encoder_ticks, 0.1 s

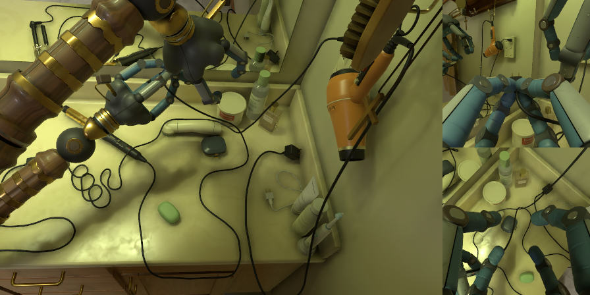R joints -64 73 70 98 -79 -80 137, 791 -99 353, 42 -31 -85, -89 -32 -32, 68, tips 0 -44 179, 44 0 179, 0 43 179, -43 0 179. L joints 53 23 -80 102 -104 -1 -96, 814 22 307, 83 -50 27, -52 -49 70, 3, tips 0 12 176, 11 -1 177, 0 -11 176, -12 1 177. Torso joints 396. Base. Camera 266 -212 852, 56 8 -82, 28 -96 10
1317,2880,2847,3160,1145,1143,3601,68,0,-44,179,44,0,179,0,43,179,-43,0,179,2652,2310,1143,3206,868,2035,951,3,0,12,176,11,-1,177,0,-11,176,-12,1,177,396,0,0,2048

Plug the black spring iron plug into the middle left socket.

1306,2852,2867,3234,1167,1152,3537,69,0,-45,179,45,0,178,0,44,179,-44,0,179,2582,2354,1184,3196,890,2088,971,0,0,-2,168,-12,0,161,0,11,161,11,0,161,396,0,0,2048
